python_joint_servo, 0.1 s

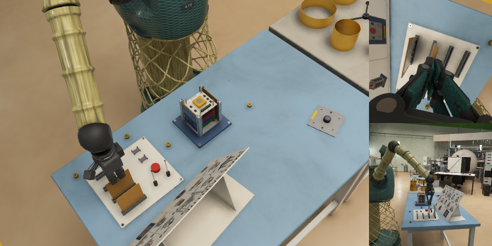R joints 145 25 -14 92 -15 -48 63, 733 -563 1024, 0 0 -100, -98 -18 0, 2. Torso joints 635. Base. Camera 1339 -561 2056, -53 22 -82, 49 87 -8
arm.servo_j([2.536, 0.431, -0.248, 1.607, -0.260, -0.844, 1.108])
arm.gripper.move(0.002)
torso.move(0.635)
base.move(0.000, 0.000, 0.000)

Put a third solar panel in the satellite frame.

arm.servo_j([2.602, 0.421, -0.239, 1.602, -0.277, -0.918, 1.060])
arm.gripper.move(0.000)
